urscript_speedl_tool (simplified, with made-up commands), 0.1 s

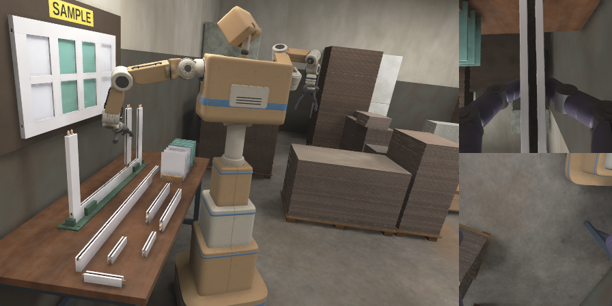R 500 226 1797, 0 100 0, -96 0 -30, 126, tips 0 -74 146, 0 74 147. L -540 472 1630, 9 50 86, -99 1 10, 11, tips 0 13 145, 0 -14 146. Base. Camera 1453, 3 30 95, 99 -11 0

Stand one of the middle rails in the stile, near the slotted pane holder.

right: speedl(in_tool([0.000, 0.000, 0.000, 0.00, 0.00, 0.00]), a=5)
right: rq_move(0)
right: set_thumb([0.000, 0.000, 0.000])
right: set_index([0.000, 0.000, 0.000])
left: speedl(in_tool([0.009, 0.001, 0.003, 0.00, 0.00, 0.00]), a=5)
left: rq_move(255)
left: set_thumb([0.000, 0.005, 0.010])
left: set_index([0.000, 0.000, 0.000])
set_base([0.000, 0.000, 0.00])
